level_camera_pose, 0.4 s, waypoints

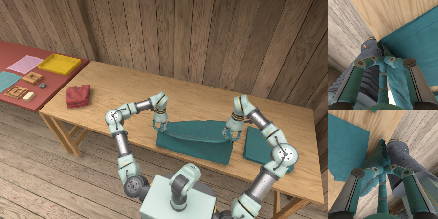R 334 949 648, -6 99 -13, -37 -15 -92, 0, tips 0 -8 143, 8 5 143, -7 1 142. L -57 1063 798, -6 98 -17, 36 18 92, 0, tips 0 11 144, 5 -4 142, -5 -3 142. Base. Camera 1226, -2 74 67, 100 3 0
R584737412494599487463485408000t500500500i500500500m500500500 L486766450494598483536518592000t500500500i500500500m500500500 B500500500

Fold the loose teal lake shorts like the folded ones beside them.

R584737412494599487463486408020t500519487i473485478m525489479 L486766450493598484536517592020t500479487i476515479m523513480
